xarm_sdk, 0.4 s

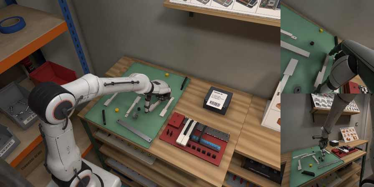R 620 -89 917, 2 0 -100, 96 -27 2, 99, tips 22 -16 175, 21 147 176, 9 61 105, -14 57 94, -30 56 85. Base. Camera -86 -450 1801, 58 38 -71, 47 -88 -9
arm.set_servo_cartesian([620.5, -88.6, 917.2, 178.8, -0.5, 74.2])
arm.set_gripper_position(617)
arm.move_thumb(21.7, -15.7, 175.2)
arm.move_index(21.3, 147.5, 176.0)
arm.move_middle(8.8, 61.4, 105.0)
arm.move_ring(-14.3, 56.8, 93.7)
arm.move_little(-30.0, 55.8, 85.0)
base.move(0.0, 0.0, 0.0)

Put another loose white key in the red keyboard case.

arm.set_servo_cartesian([623.8, -86.1, 906.0, 178.5, -0.1, 74.7])
arm.set_gripper_position(620)
arm.move_thumb(20.9, -15.8, 174.8)
arm.move_middle(8.8, 61.4, 105.1)
arm.move_ring(-14.4, 56.7, 93.7)
arm.move_little(-29.5, 55.8, 85.0)
base.move(-0.1, -0.1, 0.0)
